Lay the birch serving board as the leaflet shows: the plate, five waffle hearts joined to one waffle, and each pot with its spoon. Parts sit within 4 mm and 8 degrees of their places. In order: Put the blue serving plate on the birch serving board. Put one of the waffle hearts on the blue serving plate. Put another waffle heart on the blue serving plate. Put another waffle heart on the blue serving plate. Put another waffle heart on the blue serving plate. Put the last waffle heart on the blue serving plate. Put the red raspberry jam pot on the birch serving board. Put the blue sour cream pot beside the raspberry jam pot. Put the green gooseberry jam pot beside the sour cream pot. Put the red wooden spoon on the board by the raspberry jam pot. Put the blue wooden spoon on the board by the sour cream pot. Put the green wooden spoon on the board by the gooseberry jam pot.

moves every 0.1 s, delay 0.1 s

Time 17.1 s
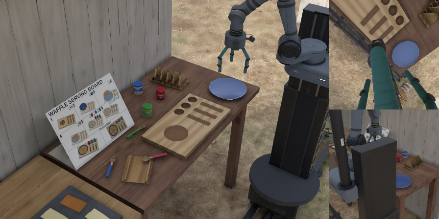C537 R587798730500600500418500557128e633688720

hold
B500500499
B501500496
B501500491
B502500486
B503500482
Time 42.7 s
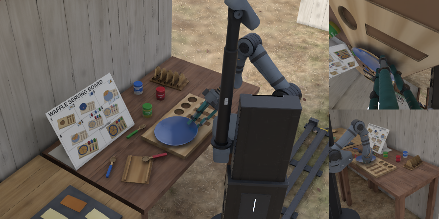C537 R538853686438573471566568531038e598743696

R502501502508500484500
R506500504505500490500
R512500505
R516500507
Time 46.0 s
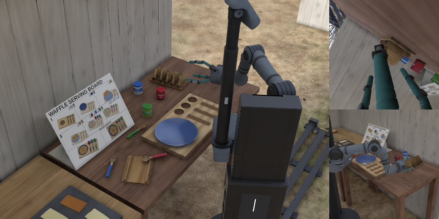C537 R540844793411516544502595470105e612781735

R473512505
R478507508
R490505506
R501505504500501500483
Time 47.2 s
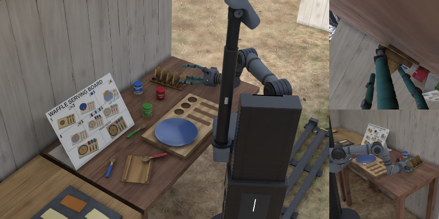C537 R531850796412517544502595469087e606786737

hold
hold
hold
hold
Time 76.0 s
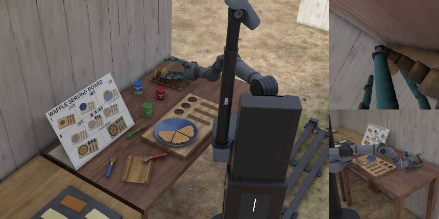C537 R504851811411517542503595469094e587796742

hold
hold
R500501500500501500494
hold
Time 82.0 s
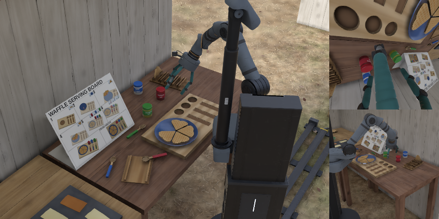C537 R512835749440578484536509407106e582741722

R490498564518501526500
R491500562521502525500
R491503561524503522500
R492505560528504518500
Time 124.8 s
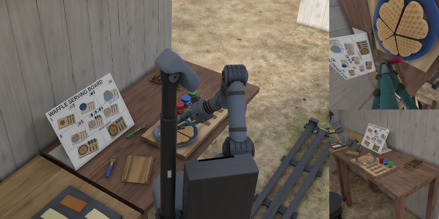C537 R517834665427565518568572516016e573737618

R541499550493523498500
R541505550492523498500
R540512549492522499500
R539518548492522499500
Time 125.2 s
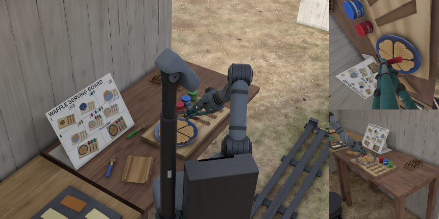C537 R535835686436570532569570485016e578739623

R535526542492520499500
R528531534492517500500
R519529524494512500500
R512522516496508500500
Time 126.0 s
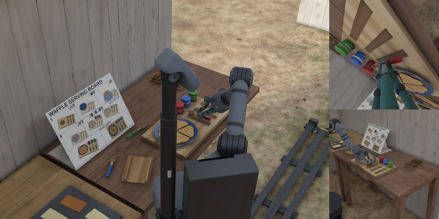C537 R549850702446575538562566457016e581750635

hold
hold
R498506500500501501500
R497512500500501502500
R497513500
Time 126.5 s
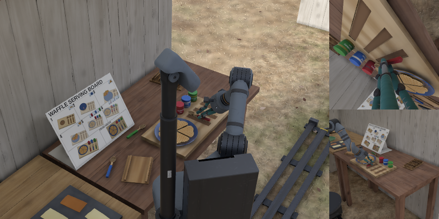C537 R548852702445574538560567457016e581752637

R499509501
R500504500
R500501500501501500510
R501500500500501500508
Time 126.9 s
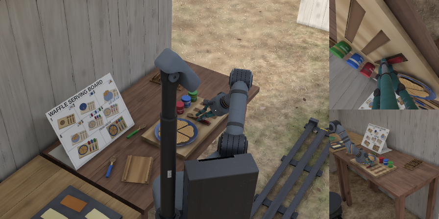C537 R548855703445574539560567457016e581754637

R501500500500500500500
R500500500
hold
hold
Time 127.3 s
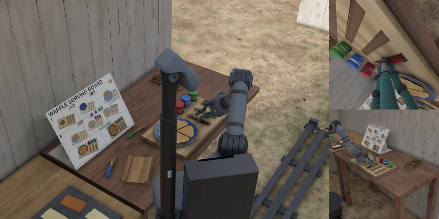C537 R548855702445574539560567457024e581754637

hold
R500500500500500500489
R500501500
hold
hold
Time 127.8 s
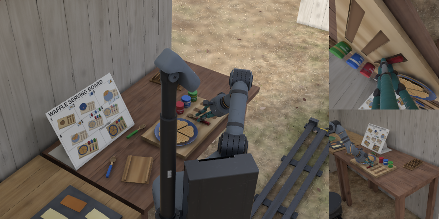C537 R548855702445574539560567457017e581754637

hold
hold
R501500500500500500507
R502500499
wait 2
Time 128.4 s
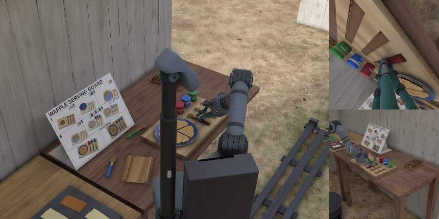C537 R549855702445574539560567457016e582754637

R500500500500500500510
R500500500500500500509
hold
hold
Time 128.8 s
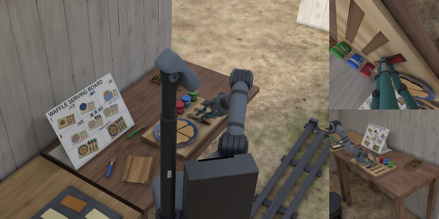C537 R549855702445574539560567457025e582754637

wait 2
R500490500
R497477500501498499523
R485465504507489495500
R471460507514480491500
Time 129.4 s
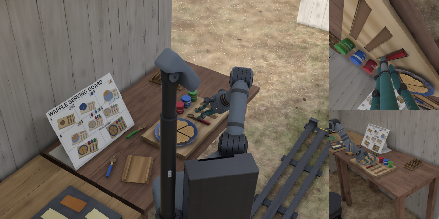C537 R547846703445574539564567464029e580749634

R460457508519472487500
R456457505521467485500
R454462498521464484500
R454469492520462483500
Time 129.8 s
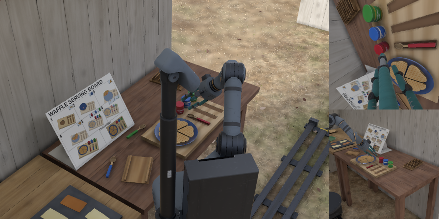C537 R529828704444575535582554518048e569740629

R454475486520460482500
R454480483519460481500
R455484480518460482500
R457488478518459482500
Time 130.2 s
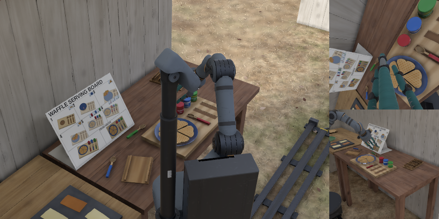C537 R509819697448582525564518574048e557735626

R458491476518459482500
R458492474517459483500
R459494473516459483500
R460497472515458482500
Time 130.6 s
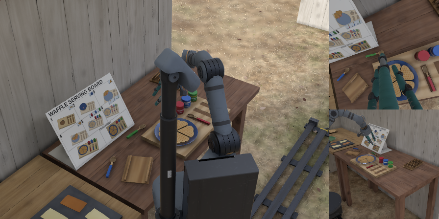C537 R491815686458589518508484598048e544732622

R461500470515458482500
R462502469514458483500
R463504468514458483500
R464505468513458482500
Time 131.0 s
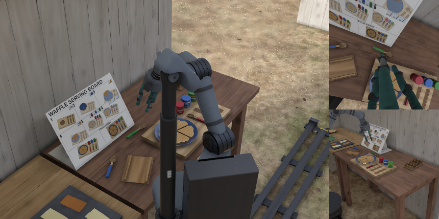C537 R475816674472595516444470577048e531731617

R464508466513458482500
R465509465512457482500
R467511464512457481500
R469513464511458481500e465507484
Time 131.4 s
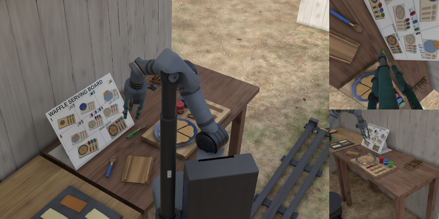C537 R460820659487597521404483521048e516731611

R469516463511458481500
R471518462511458480500
R472521460510458479500
R474525459510459479500
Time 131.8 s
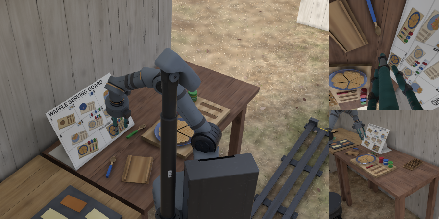C537 R447827642500595532410514459048e499735602

R478530457510459478500
R482534456509460477500
R485536457509464478500
R487535461508469480500
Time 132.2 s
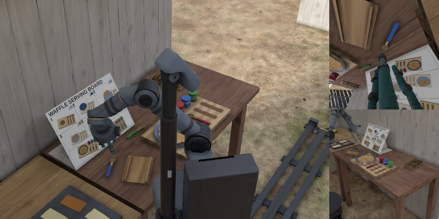C537 R439842624507588547457546422048e481742588

R492528469505476485500
R495519479503483490500
R498510490502491495500
R499503496
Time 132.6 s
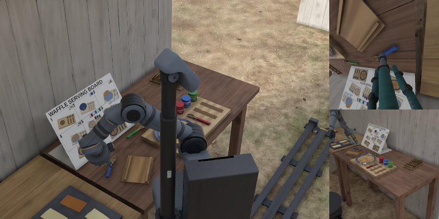C537 R436850614508583555488556418048e472748579

hold
hold
R504509502499501500478
R506518504
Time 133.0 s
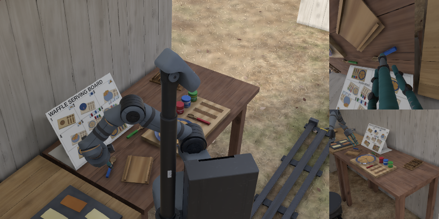C537 R437852614508583555488556418048e472749579

R507520504
R506517503e503511503
R505513502e503509502
R504509502
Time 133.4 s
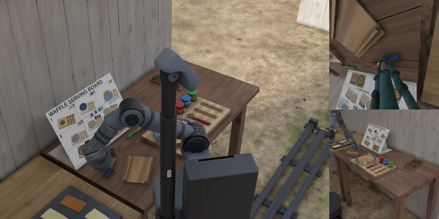C537 R439859616509583555487555418026e471754580

R502505501
hold
hold
R500500500499500500487
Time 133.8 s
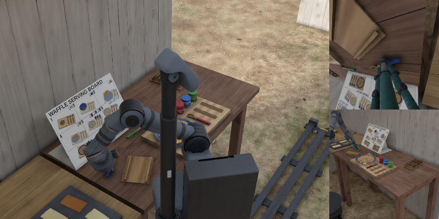C537 R440860616509583555487555418026e472754580

hold
hold
hold
hold
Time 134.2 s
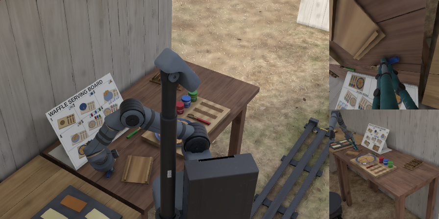C537 R440861616509584554487555417016e472754581

hold
R500488504500502502500
R500477510500506504507
R502472528499515510500
R503472546498524515500
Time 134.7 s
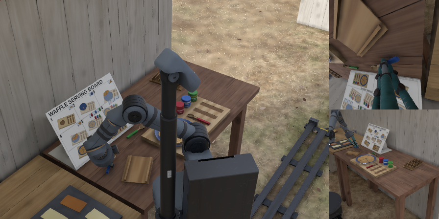C537 R440853621508584553474553419016e476749585

R503472556497529518500
R503471557497530519500
R505472556498531520500
R508472557498533520500
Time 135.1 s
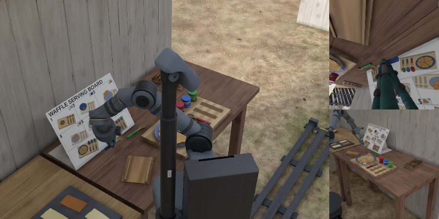C537 R441840645506589545429536439016e486743601

R513474558498535521500
R517477557497537522500e528500531
R521479556497538522500
R525480555497539523500
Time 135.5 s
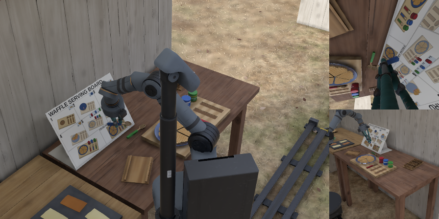C537 R449830670500592539401506487016e497743614

R527482554497540523500
R529483554497541523500
R532485552496541523500
R534487550495541524500
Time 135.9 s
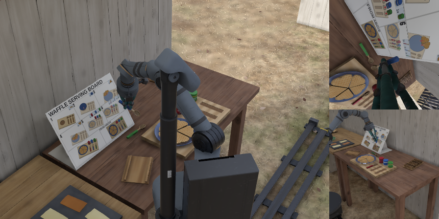C537 R461823693492593536415474546016e509743626

R537488548495541524500
R539490546495541523500
R541493543494540523500
R542496540493540524500
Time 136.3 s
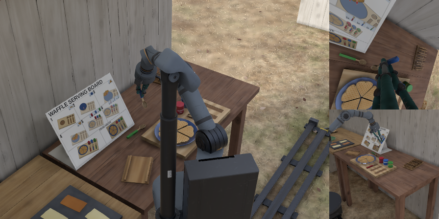C537 R478819712482591536470460587016e521746635

R545498537492541524500
R547500533491541524500
R548503529490540524500
R550506526489539524500
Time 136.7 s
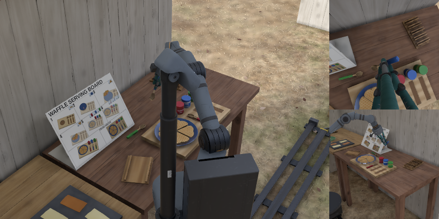C537 R498819727472588538539474589016e536749643

R552508522488539524500
R553511517487539524500
R554515511486539523500e540511504
R555519504485539523500
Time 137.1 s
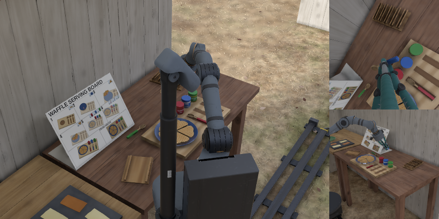C537 R521824734464584540585512552016e552754647

R555524495483537523500
R555528487482535521500
R550531478482532518500
R546533472481529516500
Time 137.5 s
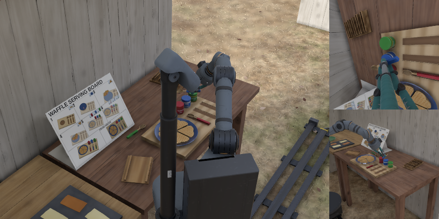C537 R544836729459582539589546496016e568756645

R540532468482525514500
R534530469484521512500
R526523475487515508500
R518516482491510506500
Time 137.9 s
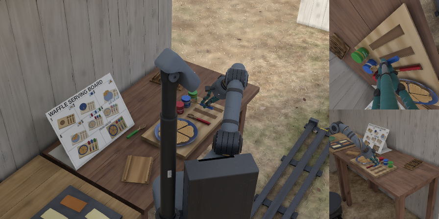C537 R559848717455583534572556458016e580757642

R509509491495505503500
hold
R500500500
hold
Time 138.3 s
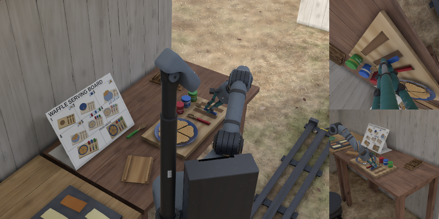C537 R561850715454583532568556453016e582758642

hold
R499503500498500497500
R497509499496501494500
R496512499496501494500
R498511500
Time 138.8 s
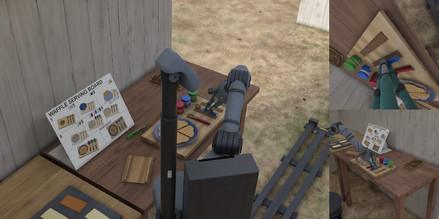C537 R560852714459586529570551450016e578758644

R501507500499500499500
R501503500500500499510
R500500500500500499509
R499499500500500500500
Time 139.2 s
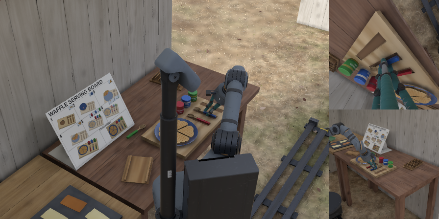C537 R560855714461588528571548449017e578759645

hold
hold
hold
R500498499
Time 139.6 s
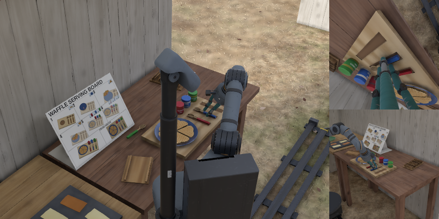C537 R560855714461587528571548449025e578759645

R500489499
R498479496499498500523
R491476480496491499500
R482479462493482498500
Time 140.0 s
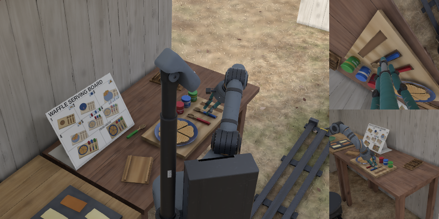C537 R560849713460588526573548451029e577754642

R473482450490474496500
R466484446488468494500
R458487448487463491500
R453491451487459489500
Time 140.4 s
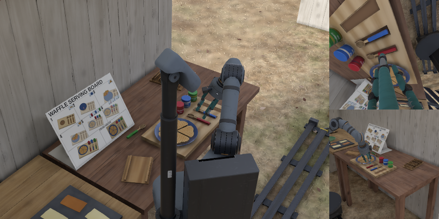C537 R548841692462592498590537477048e567748640

R449494456488456486500
R448496460489455483500
R447498465492454481500
R446501469495454481500
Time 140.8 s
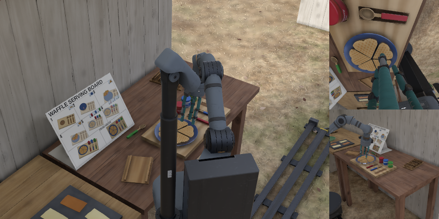C537 R527838674494595469593517533048e538748643

R445503474498454481500
R444505480502454481500
R442507486506454481500
R441509491508454483500
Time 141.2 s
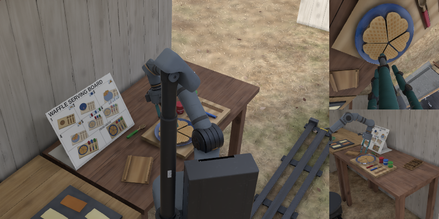C537 R503840665539590481553495585048e503750634

R440512498511455485500e436515460
R440515505513457488500e447519461
R444518514513462491500
R451520521512468494500
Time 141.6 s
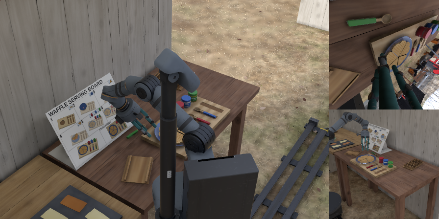C537 R478845665555579528488474596048e479758618

R463519521509476497500
R475514516505484499500
R488507510503492500500
hold
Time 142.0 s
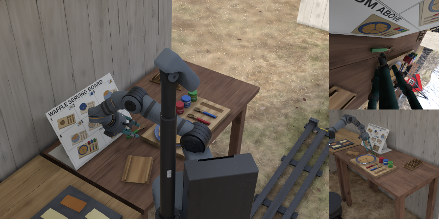C537 R463852672547571552458466584048e472765615

hold
hold
hold
R500507507500500501478
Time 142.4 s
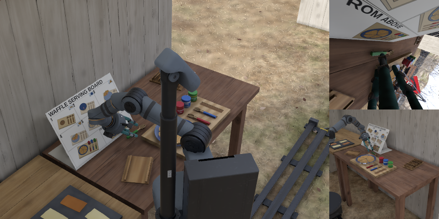C537 R463852673546571553458465583048e473765615

R499514513
R499516515
R498514512
R499510509
